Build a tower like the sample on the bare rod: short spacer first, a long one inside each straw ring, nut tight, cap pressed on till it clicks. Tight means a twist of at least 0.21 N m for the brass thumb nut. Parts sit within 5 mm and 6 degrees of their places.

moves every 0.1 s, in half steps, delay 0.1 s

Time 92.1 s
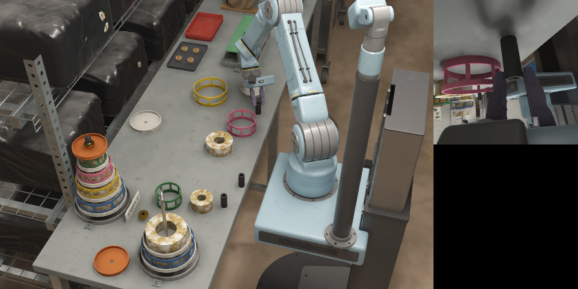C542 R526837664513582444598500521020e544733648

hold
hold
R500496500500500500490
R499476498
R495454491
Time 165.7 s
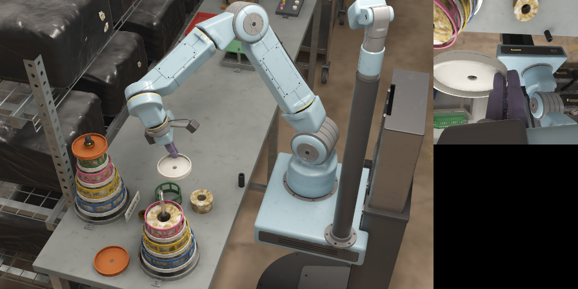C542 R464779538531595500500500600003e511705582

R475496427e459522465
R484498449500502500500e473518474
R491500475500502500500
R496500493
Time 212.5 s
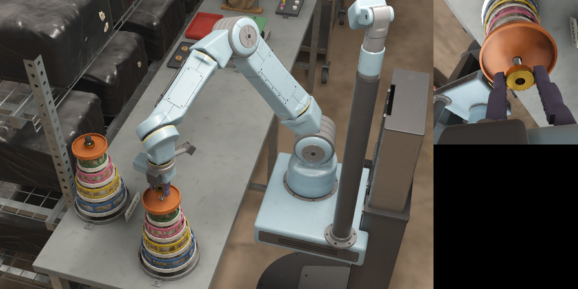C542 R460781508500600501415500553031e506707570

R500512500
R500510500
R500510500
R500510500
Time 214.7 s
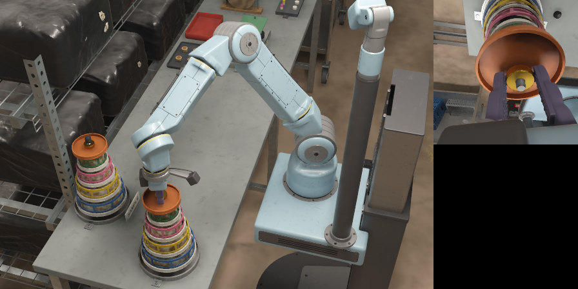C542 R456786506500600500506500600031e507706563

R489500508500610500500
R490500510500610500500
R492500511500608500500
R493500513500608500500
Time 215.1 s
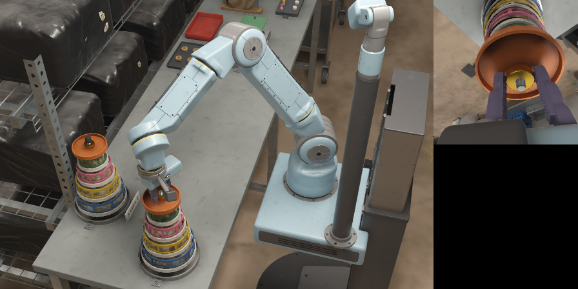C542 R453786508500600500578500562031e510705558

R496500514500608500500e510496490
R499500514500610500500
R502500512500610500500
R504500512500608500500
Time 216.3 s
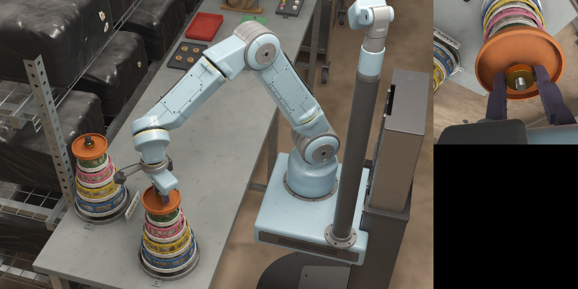C542 R454786513500600500558500419031e517702552

R483500493501408502500e477510517
R484500488499396503500
R488500486498392501500
R490500485500386500500
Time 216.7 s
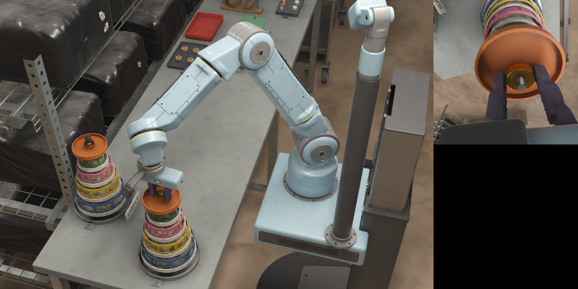C542 R453786511500600500595500470032e513703554

R498502483500384500500
R509500482500388500500
R512500484500390500500e485506519
R513500486500388500500e484506522
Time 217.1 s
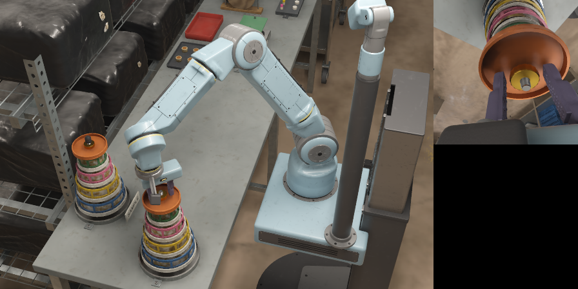C542 R452786508500600500585500552041e509705557

R515500490500388500500
R519500492500390500500
R519500497500390500500
R519500501500388500500
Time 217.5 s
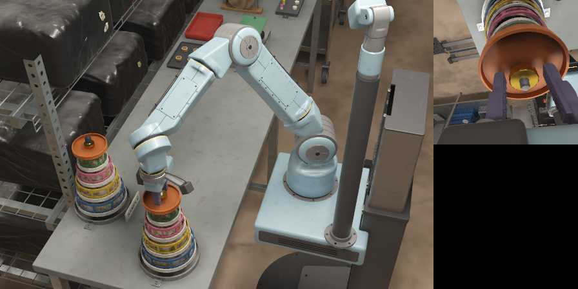C542 R456786505500600500517500599041e507706561

R519500506500388500500e492506532
R516500509500390500500
R514500513500394500500
R511500512500396500500
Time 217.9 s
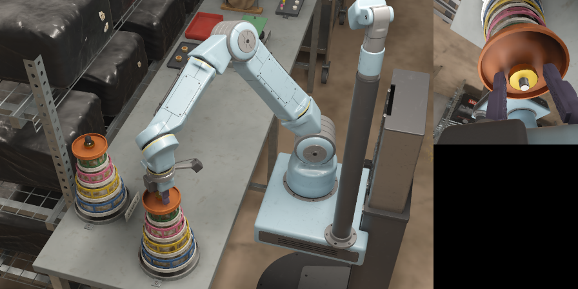C542 R459787507500600501437500578041e505707567

R508500516499394498500
R503500519499396498500e485512535
R500500518500398500500e483516536
R498502517500398500500e476522540
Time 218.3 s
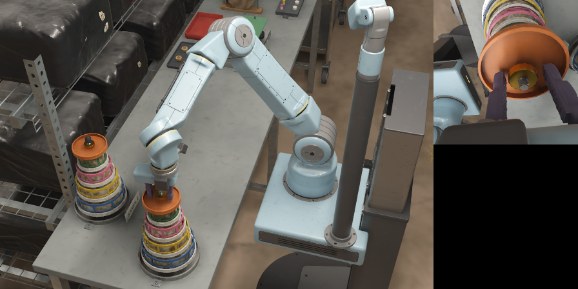C542 R461786510500600501400500509041e503709574

R495502516500398500500e475524538
R491500516500398500500e478522532
R490500512500402500500e481520524
R487500509500402500500e480520522
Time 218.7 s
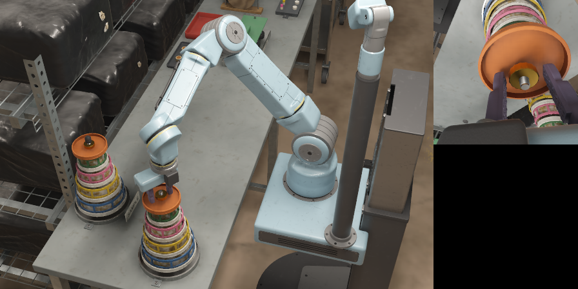C542 R460787514500600501423501437041e498714581

R485500506499402498500e465538528
R484500504499404498500e444566539
R483502502500408500500e447566533
R485502497500412500500e467540511
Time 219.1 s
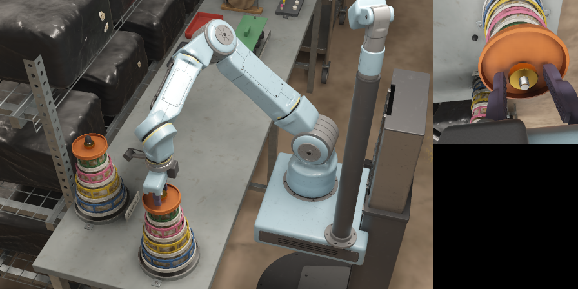C542 R457786515500600501486501401041e490723588

R492500493500436500486e487516498
R497500495500470500500
R503500496500512500500
R507500501500552500500
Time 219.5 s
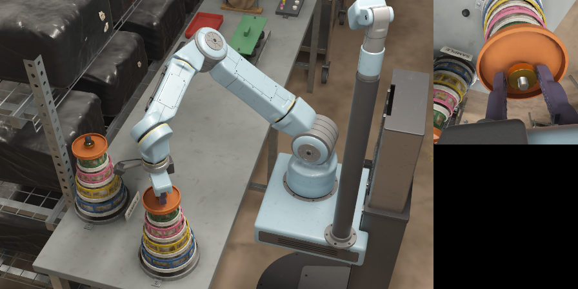C542 R455787514499600500533501405033e486728589

R512500501500580500500e520472491
R513500500502594499500e548440470
R514500497502602499495e572416448
R512500493500602500500e580416433
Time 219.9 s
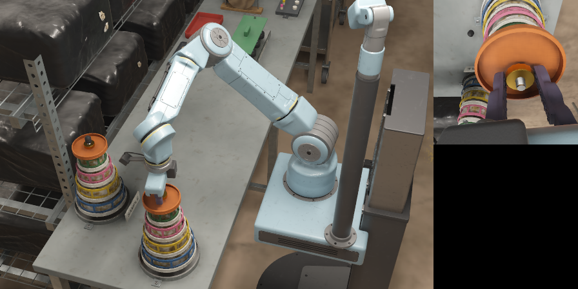C542 R457787514500600501480501402032e491721586

R511500492501602502500e568436437
R508498489501602502500e544464454
R505498488500602500500
R502498487500604500500
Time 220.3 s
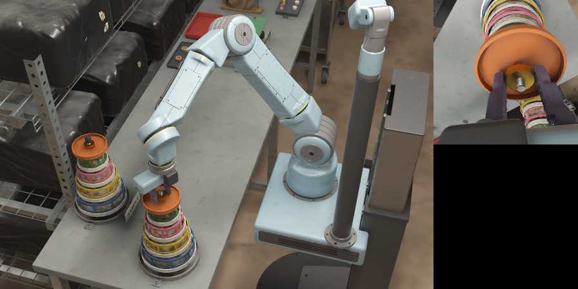C542 R460787513500600501417501445031e505708574

R501498486500604500500
R497498486500606500500
R494498485500608500500
R491498487503608501500
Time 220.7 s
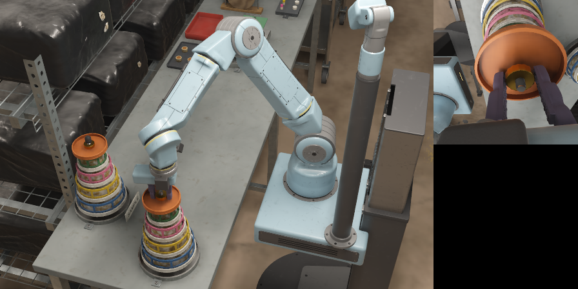C542 R460787510500600500402500520031e509705567

R489498488502606499500e503498476
R486498491500606500500e500500479
R485498492501606502500e504498478
R484498495501608502500
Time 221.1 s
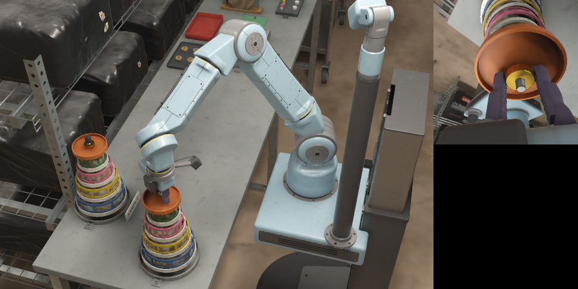C542 R459787507501600500448500585031e510704561

R482498500501608502500
R483498502500608500500
R483498507500610500500
R484498508501612502500
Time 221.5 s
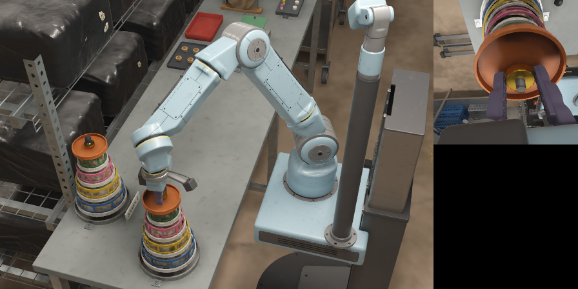C542 R456787506500600500527500596031e512704556

R486500512503610501500
R490500515502610499500
R492500515500610500500e509498491
R495498516500612500500e510496493
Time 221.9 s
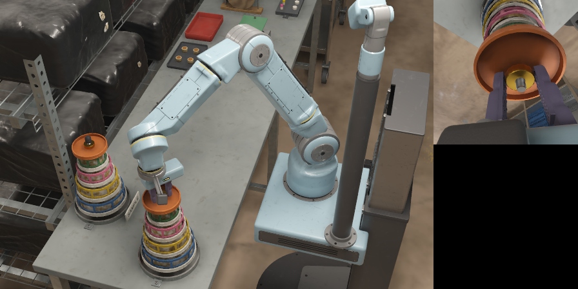C542 R453787508500600500590500543031e514703551

R499500516500612500500e513496491
R501498515502606499500
R505498513502602499500
R507498512501592502500
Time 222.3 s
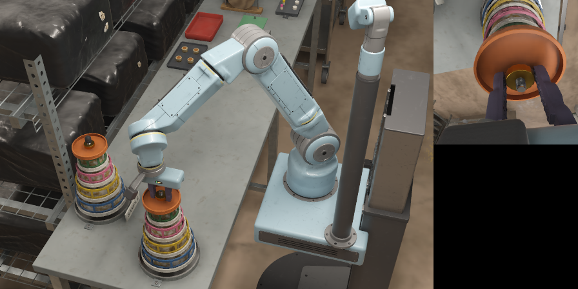C542 R453787512500600500592500461031e516702549

R506498508500576500500
R503500505500542500500
hold
hold
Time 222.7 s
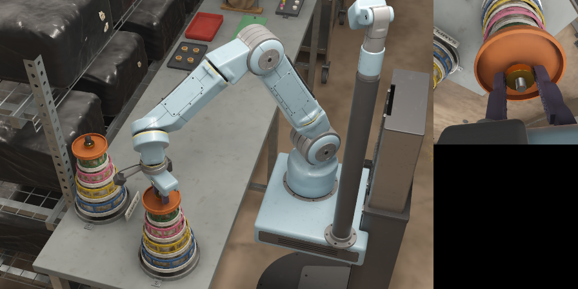C542 R454787513500600500559500419031e519701547

R493498499500464500510
R486498499500428500500
R486500494500408500500
R492502486500398500500
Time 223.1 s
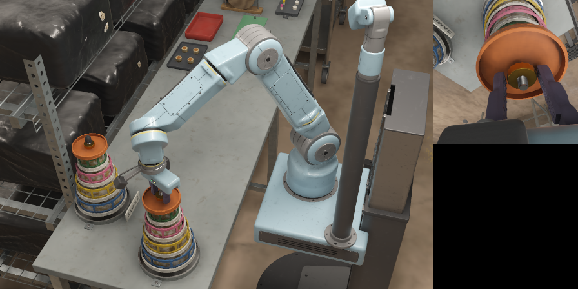C542 R453787513499600500577500437040e518702548

R497500481500392500500
R500500482500390500500
R501502481500390500500
R506500481500388500500e482506517
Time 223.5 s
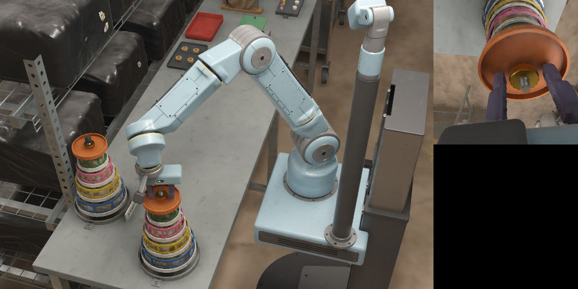C542 R452787510500600500599501512041e514703551

R510500485500390500500
R514500488500390500500
R517500489500390500500
R517500493500390500500
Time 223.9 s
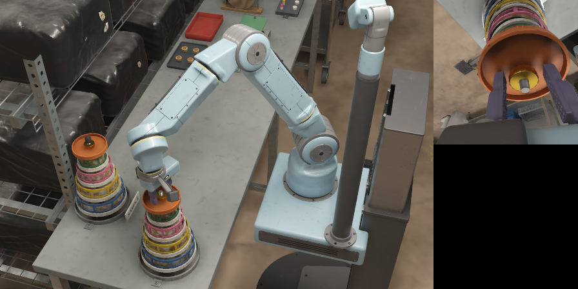C542 R454787506500600500547500588041e511704555

R520500499500390500500
R519500501500388500500
R518500504500388500500e494502528
R516500509500392500500e494502531
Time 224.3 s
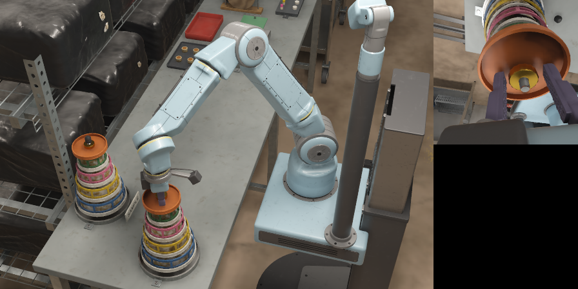C542 R458787506500600500475500597041e511704558

R514500513500394500500
R512500514500394500500
R508500516500394500500
R502500517500396500500
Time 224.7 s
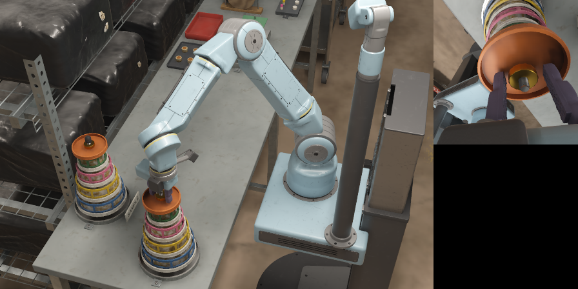C542 R461787508501600501412500547041e509705564

R500500518500398500500
R498500517500398500500e485512535
R495500516500398500500
R491500516500398500500
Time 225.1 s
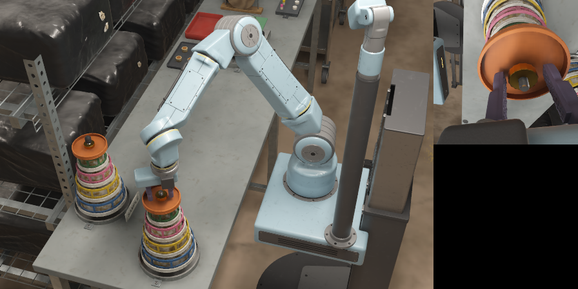C542 R461787512500600501404500471041e507706571

R489500513500398500500e475520534
R487500509499398498500e465528537
R483502507499398498500e452544546
R484502504500400500500e434566555
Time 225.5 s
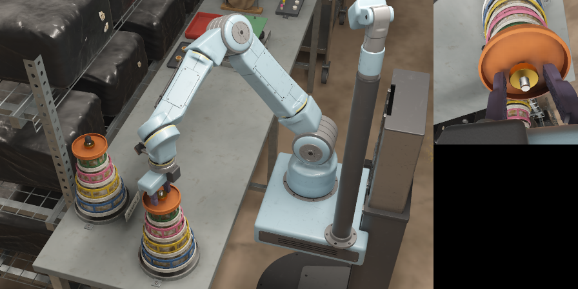C542 R459787515500600501453501412041e501711579

R485500501500406500500e439566544
R485500497500416500486e459546522
R494500492500444500500e480524504
R499500494500478500500
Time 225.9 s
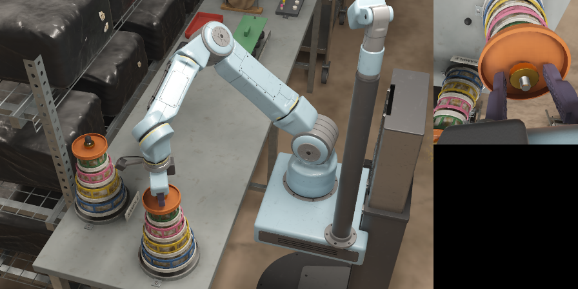C542 R455787515499600501522501403041e489723587

R504500498500520500500
R508500502500558500500
R512502501500586500500e533460480
R515502499502604499496e565428452
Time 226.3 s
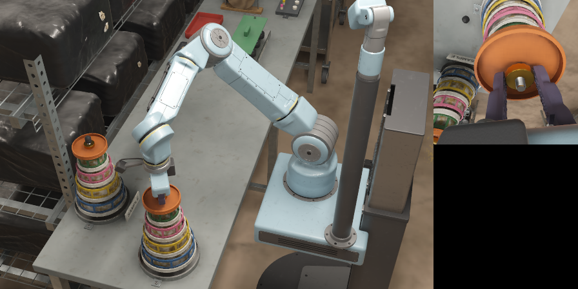C542 R456787514499600501512501401031e490723587

R514500497502610499500e574424436
R512500493500606500500e555450450
R510500493500604500500e534472466
R508498489500604500500e523480470
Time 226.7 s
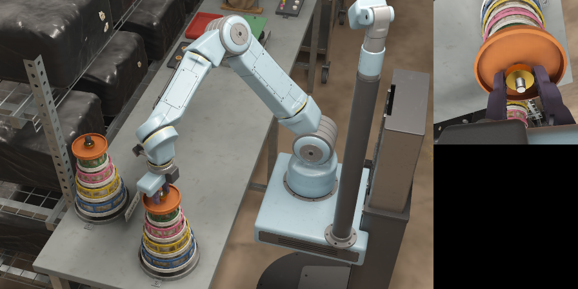C542 R459787513500600501438501421031e502710576

R505500488501602502500e519484472
R502500487501602502500
R500498487500606500500
R497498486500606500500
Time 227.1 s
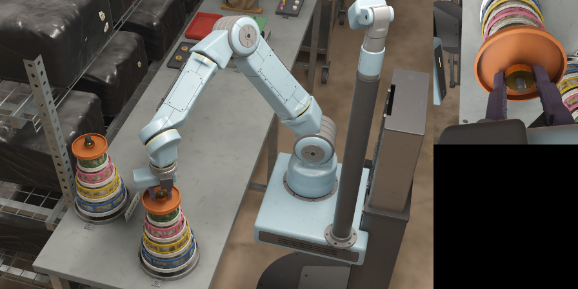C542 R460787511500600501401500489031e507706570

R494498485500606500500
R491498487500606500500
R488498490500606500500
R486498491500606500500
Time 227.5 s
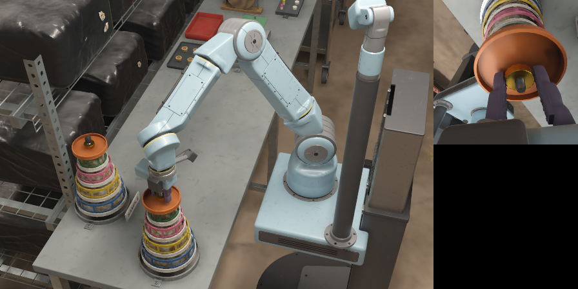C542 R460787508500600500423500564031e510704563

R486498494500606500500e500500479
R483498498500608500500e500502482
R482498500500608500500
R483498502501610502500
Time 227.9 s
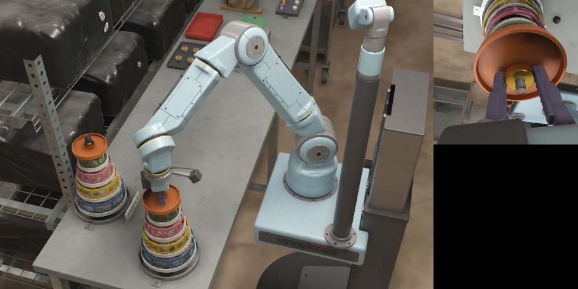C542 R457787506500600500494500600031e511704558

R483500507501612502500
R485500510500612500500
R489500513500610500500
R490500515500610500500
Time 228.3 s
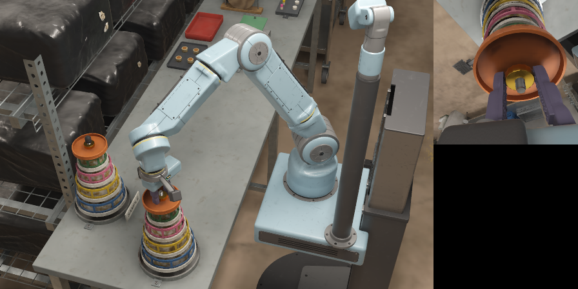C542 R454787507500600500571500570031e513704553

R492500515502610499500
R495500516502612499500e509496491
R499498516500610500500
R503498514500606500500
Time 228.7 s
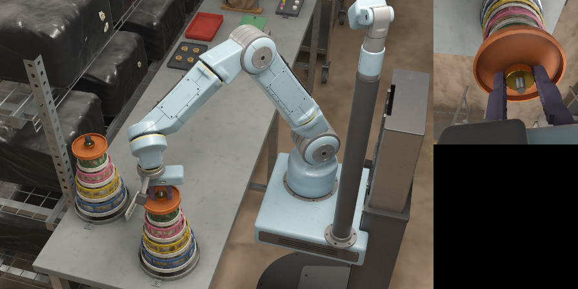C542 R453787510500600500600500492031e515703550

R505498513500598500500
R506498511500590500500
R505498509500562500500
R502498504500528500500
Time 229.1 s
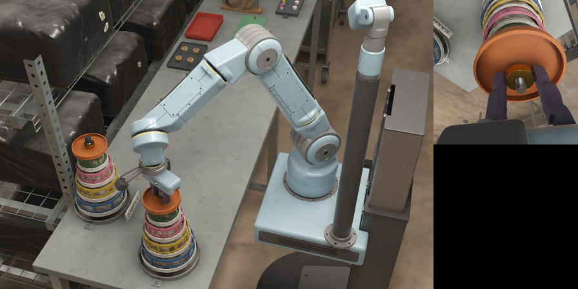C542 R454787513500600500563500423031e519701547

hold
hold
R491498500500464500510
R486498499500428500500
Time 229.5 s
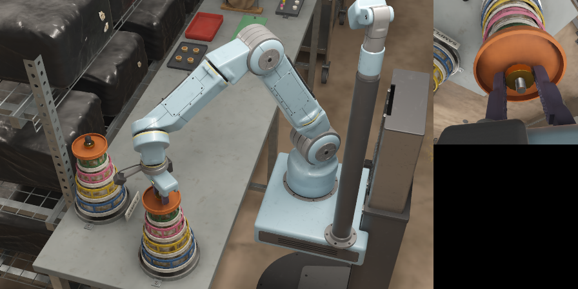C542 R454787513500600500558500418031e519701547

R487500493500406500500
R492502486500396500500
R495500482500392500500
R500500482500390500500
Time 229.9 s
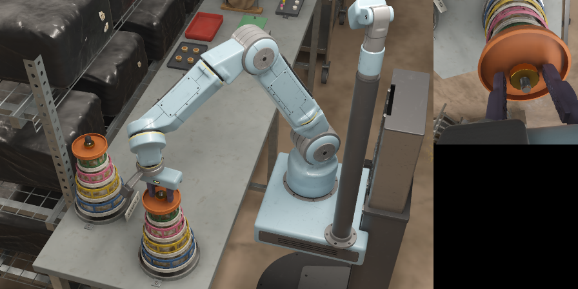C542 R452787512499600500596500471041e516703549

R504502482500388500500e482508517
R507500483500390500500e483508518
R509500484500390500500
R513500486500390500500
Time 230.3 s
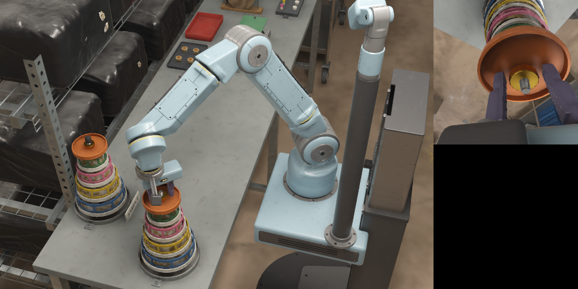C542 R452787508500600500585500553041e512704553

R515500490500388500500
R517500493500390500500
R520500496500390500500
R520500503500388500500
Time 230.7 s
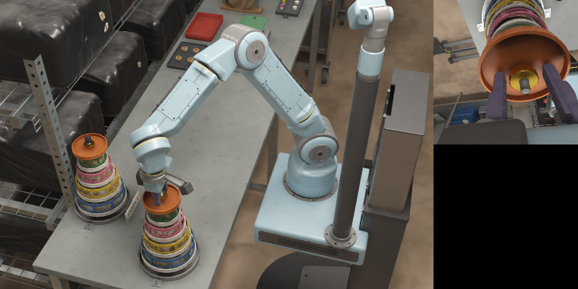C542 R455787505500600500517500598041e511705556

R517500507500390500500e494500528
R516500509500392500500e494500531
R515500510500394500500e495500530
R512500514500396500500e495502530
